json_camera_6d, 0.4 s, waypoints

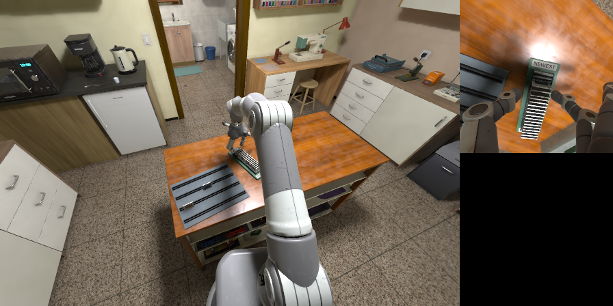R 45 -38 1034, 4 66 75, 66 -58 47, 56, tips 0 -41 176, 30 123 159, 0 39 178, -30 126 156. Camera 832, 0 -68 -73
{"arm": {"position": [0.045, -0.038, 1.034], "rotation": [-0.750, -0.476, 0.459, 0.660, -0.584, 0.472], "gripper": 0.056, "thumb": [0.000, -0.041, 0.176], "index": [0.030, 0.123, 0.159], "middle": [0.000, 0.039, 0.178], "ring": [-0.030, 0.126, 0.156]}}

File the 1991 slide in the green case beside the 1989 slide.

{"arm": {"position": [0.012, -0.004, 1.003], "rotation": [-0.984, -0.126, 0.127, 0.178, -0.755, 0.631], "gripper": 0.057, "thumb": [0.000, -0.041, 0.176], "index": [0.030, 0.124, 0.157], "middle": [0.000, 0.039, 0.178], "ring": [-0.030, 0.126, 0.156]}}
